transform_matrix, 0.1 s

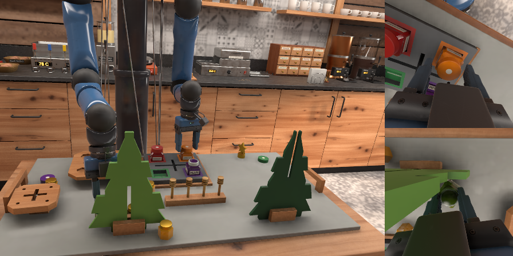R 660 -90 77, 24 5 -97, 20 -98 0, 34. L 337 196 86, 0 0 -100, -25 97 0, 62. Base. Camera 1350 -46 541, -91 23 -34, 22 97 8
right matrix: 0.950 0.196 0.242 0.660 0.191 -0.981 0.046 -0.090 0.246 0.003 -0.969 0.077; gripper: 0.034
left matrix: -0.969 -0.248 0.001 0.337 -0.248 0.969 0.002 0.196 -0.002 0.001 -1.000 0.086; gripper: 0.062
base: 0.000 0.000 0.000

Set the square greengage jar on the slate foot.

right matrix: 0.950 0.196 0.242 0.659 0.191 -0.981 0.044 -0.090 0.246 0.004 -0.969 0.092; gripper: 0.000
left matrix: -0.968 -0.252 0.001 0.338 -0.252 0.968 0.002 0.196 -0.001 0.001 -1.000 0.101
